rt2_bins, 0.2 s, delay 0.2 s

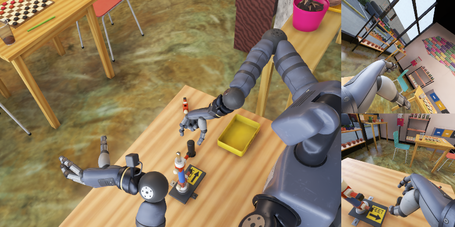R 434 -30 144, 2 50 -86, 100 -5 0, 39, tips 16 9 125, 15 83 126, 6 44 74, -10 41 63, -21 39 58. L 556 298 401, 90 -44 -4, -44 -90 2, 96, tips 15 12 123, 21 -106 124, 4 -106 125, -13 -107 122, -28 -104 102. Camera 53 530 1082, 41 -50 -76, -84 -54 -10

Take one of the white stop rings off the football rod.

0 117 148 153 128 128 129 153 128 128 128 128 128 128 128 128 128 128 128 129 128 128 128 128 128 128 128 128 128 0 128 128 128 128 128 128 128 128 128 128 128 128 128 128 128
